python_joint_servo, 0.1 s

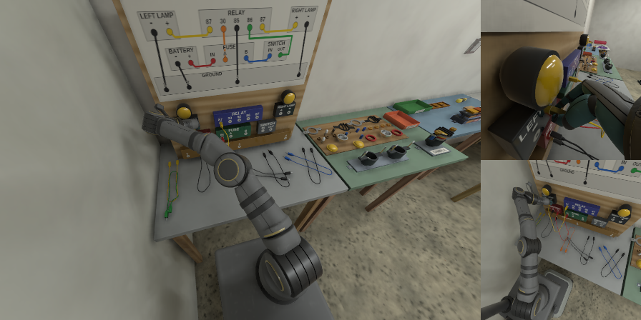R joints -13 63 58 41 79 -97 -33, 646 189 220, 64 0 -77, 0 -100 0, 3, tips 9 29 104, 13 51 107, 5 38 53. Torso joints 518. Base. Head -15 48. Camera 16 139 669, 65 -17 -74, -26 -97 0
arm.servo_j([-0.236, 1.098, 1.010, 0.715, 1.374, -1.687, -0.576])
arm.gripper.move(0.003)
arm.move_thumb(0.009, 0.029, 0.104)
arm.move_index(0.013, 0.051, 0.107)
arm.move_middle(0.005, 0.038, 0.053)
torso.move(0.518)
base.move(0.000, 0.000, 0.000)
head.move(-0.260, 0.839)

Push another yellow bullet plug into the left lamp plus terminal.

arm.servo_j([-0.210, 1.080, 1.018, 0.765, 1.382, -1.689, -0.554])
arm.gripper.move(0.005)
arm.move_thumb(0.009, 0.027, 0.104)
arm.move_index(0.013, 0.053, 0.107)
head.move(-0.259, 0.839)
